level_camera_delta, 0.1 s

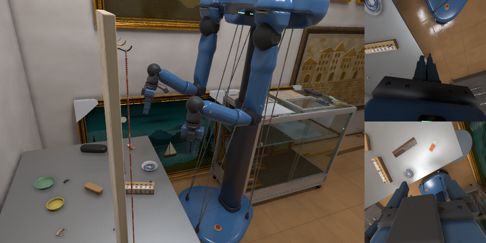R -169 535 1234, -16 98 -10, -1 10 99, 94. L 76 586 896, 0 100 -5, 96 -1 -28, 7. Camera 823, 3 44 90, 100 -6 0

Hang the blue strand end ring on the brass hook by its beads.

R495492552500516503500 L461505532500478500501
